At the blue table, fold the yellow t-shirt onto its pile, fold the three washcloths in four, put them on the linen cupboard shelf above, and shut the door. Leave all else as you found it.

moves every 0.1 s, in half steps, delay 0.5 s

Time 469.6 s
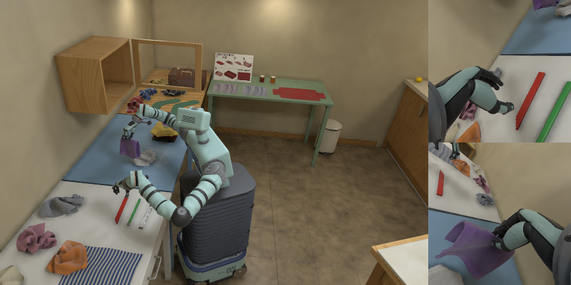C532 R378752652484598487426479436003t508527605i518541605m502544607e430753727 L394770547488599507589514456042t513488605i518433605m504433605e476747488

R499474556495526509500
R503472557499524510500e514510504
R507470557501520508500e512508504
R509468558503520508500
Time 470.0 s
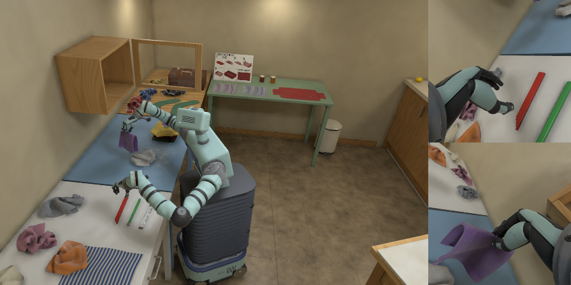C532 R374747665475596486417472452003t508527604i518541605m503545607e435758730 L394770547488599507589514456042t513488605i518433605m504433605e476747488

R508468560503520508500
R510466562503520506500
R512464562503520506500
R512462562503518508500
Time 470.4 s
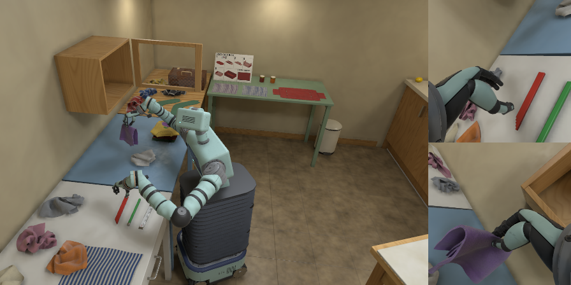C532 R373742678466593488412465468003t507528604i518541605m504545607e439761731 L394770547488599507589514456042t513488605i518433605m504433605e476747488

R510462564503518508500
R510462564503520508500e500496500
R512460564503520508500
R512460562503520506500
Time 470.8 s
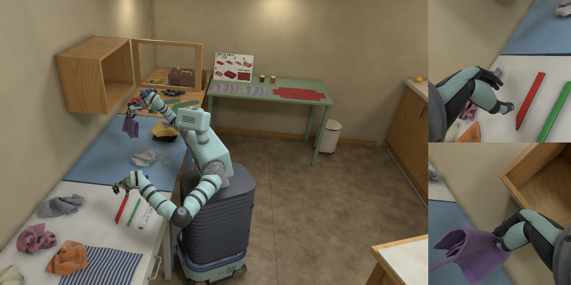C532 R374735692460592495410460481002t507528604i518540605m504545607e443761733 L394770547488599507589514456042t513488605i518433605m504433605e476747488

R510460560503518506500
R510458558503516506500
R509458558503514504500
R509456556504512503500
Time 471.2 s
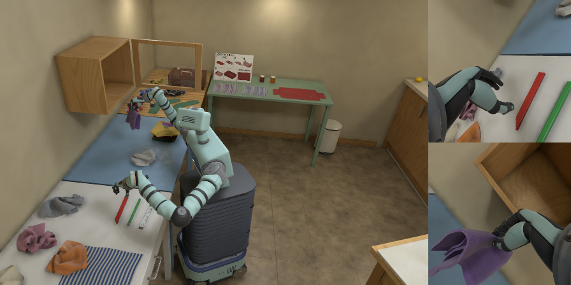C532 R375727707454589503411455493002t506528604i518540605m504545607e445761734 L394770547488599506589514456042t513488605i518433605m504433605e476747488

R509454556504510503500
R507454555504508501500
R507452555504508501500e486468498
R507454551504508501500e482466496
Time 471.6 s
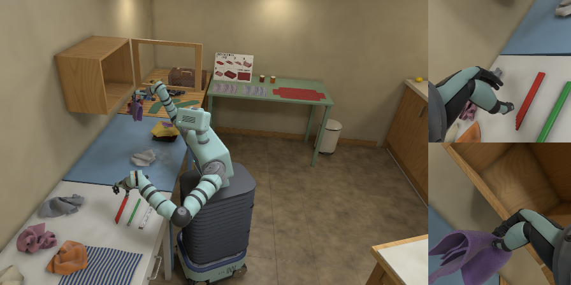C532 R377719721451587510413451504002t506528604i518540605m504545607e446758735 L394770547488599506589514456042t513488605i518433605m504433605e476747488

R508456547504508501500
R507460541504508501500
R506464533
R505470525502504502500
